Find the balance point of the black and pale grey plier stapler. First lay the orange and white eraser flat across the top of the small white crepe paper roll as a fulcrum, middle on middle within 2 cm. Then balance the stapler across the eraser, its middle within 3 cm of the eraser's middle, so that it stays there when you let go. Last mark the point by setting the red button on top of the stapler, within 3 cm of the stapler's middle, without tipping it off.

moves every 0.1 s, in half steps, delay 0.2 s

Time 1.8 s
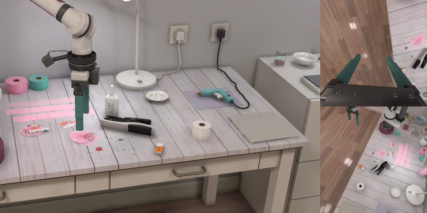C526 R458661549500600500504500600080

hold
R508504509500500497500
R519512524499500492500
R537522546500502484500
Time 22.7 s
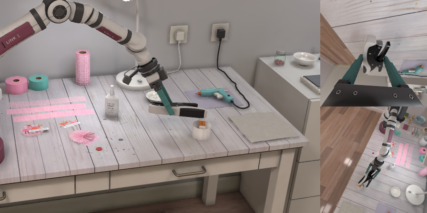C526 R524697641549587498493507600061

R556508494498488496500
R533514498500494497500
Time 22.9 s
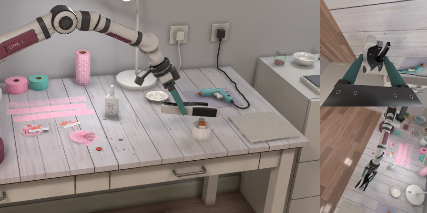C526 R533697640550587501484508598061

R514514499
R506510499
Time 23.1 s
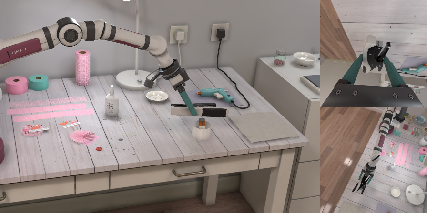C526 R537697640550586502481509598061

hold
R502500501
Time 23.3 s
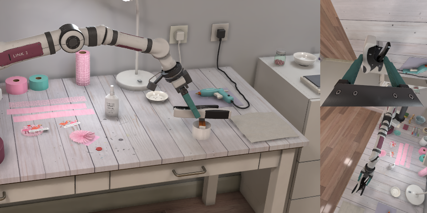C526 R539699639551586502480509598061

hold
hold
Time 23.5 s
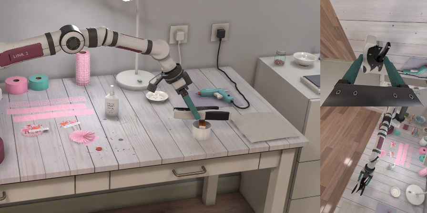C526 R539700639551586502480509598061

R504510501502500494500
R507520501503500490500
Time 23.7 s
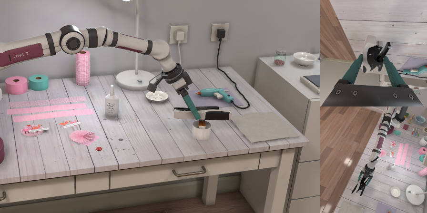C526 R539700639551586502480509598061

R504522501502500491500
R502516501
